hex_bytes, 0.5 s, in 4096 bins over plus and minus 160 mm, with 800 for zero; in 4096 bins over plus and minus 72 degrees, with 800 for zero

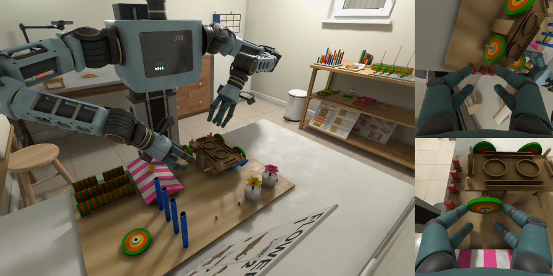R -81 387 534, 59 71 38, 57 -3 -82, 56, tips 18 -34 131, 19 38 131, -19 28 130, -19 -28 130. L 35 328 677, -44 82 -36, -34 -53 -78, 38, tips 19 27 131, 19 -27 131, -19 -27 131, -19 27 131. Base. Camera 429, 0 51 86, 100 0 0

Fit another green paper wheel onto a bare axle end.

8487F884D800800800A1C8008008008008008008008008008008008007C583380E80E82E345A8B800800800800800800800800800800800800800800800
